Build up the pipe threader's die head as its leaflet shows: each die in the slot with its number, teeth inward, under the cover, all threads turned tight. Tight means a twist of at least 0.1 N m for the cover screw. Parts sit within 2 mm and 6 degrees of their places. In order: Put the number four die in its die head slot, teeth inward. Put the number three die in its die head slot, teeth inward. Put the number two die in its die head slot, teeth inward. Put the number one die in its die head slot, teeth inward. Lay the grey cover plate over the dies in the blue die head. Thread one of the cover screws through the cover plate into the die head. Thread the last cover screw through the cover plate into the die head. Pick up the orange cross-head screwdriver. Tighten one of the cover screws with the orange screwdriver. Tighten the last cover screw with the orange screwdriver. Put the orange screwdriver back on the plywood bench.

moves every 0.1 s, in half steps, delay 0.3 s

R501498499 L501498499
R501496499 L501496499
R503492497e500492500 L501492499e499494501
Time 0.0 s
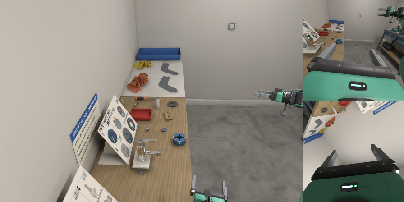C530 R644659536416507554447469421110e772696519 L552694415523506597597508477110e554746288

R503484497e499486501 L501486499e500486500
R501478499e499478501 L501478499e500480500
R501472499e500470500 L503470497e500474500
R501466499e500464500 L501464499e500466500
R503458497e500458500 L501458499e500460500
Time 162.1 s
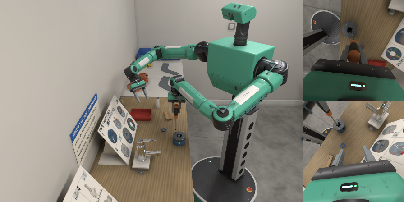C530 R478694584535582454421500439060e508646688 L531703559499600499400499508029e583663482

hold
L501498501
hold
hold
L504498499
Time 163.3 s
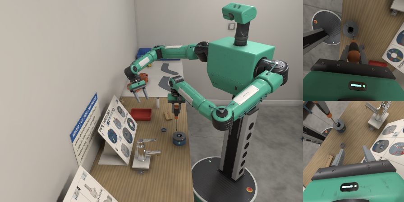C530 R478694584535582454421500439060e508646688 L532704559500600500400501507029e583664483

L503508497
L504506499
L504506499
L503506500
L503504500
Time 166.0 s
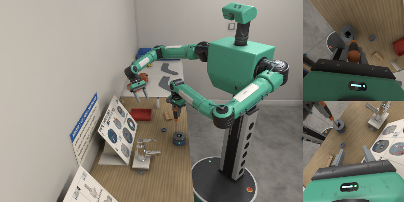C530 R478694584535582454421500439060e508646688 L532709559500600500440500580029e582659481

L503506497501574501500
L501506499501576501500
L501506499501588501500
L501508499501602501500
L501508499501610501500
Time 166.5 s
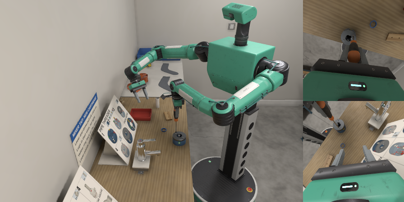C530 R478694584535582454421500439060e508646688 L532709559500600500503500600029e581654479

L503508500501610501500
L503508500503610500500
L503498500500500500500
hold
hold
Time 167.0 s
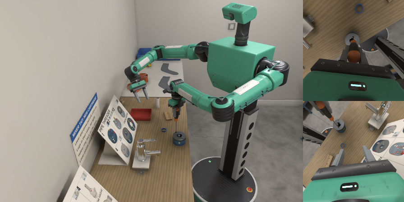C530 R478694584535582454421500439060e508646688 L532709559500600500583500556029e579648479

hold
hold
hold
L503504497501504501500
L503510497503510500500
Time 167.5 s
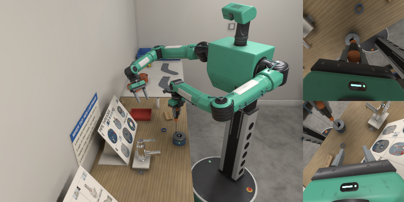C530 R478694584535582454421500439060e508646688 L532709559500600500576500565029e579647479

L503510497503520500500
L503510500501530501500
L503510500500536500500
L501510499501536499500
L501510499501536499500
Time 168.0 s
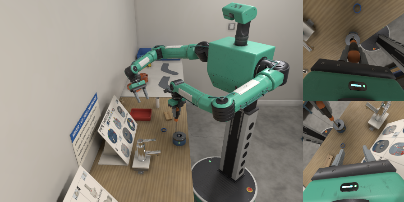C530 R479694584535582454421500439060e508646688 L532709558500600501583500556029e580647478

L503510500501538501500
L503510500501536501500
L503510500503536500500
L503510500501536499500
L503510500500534500500
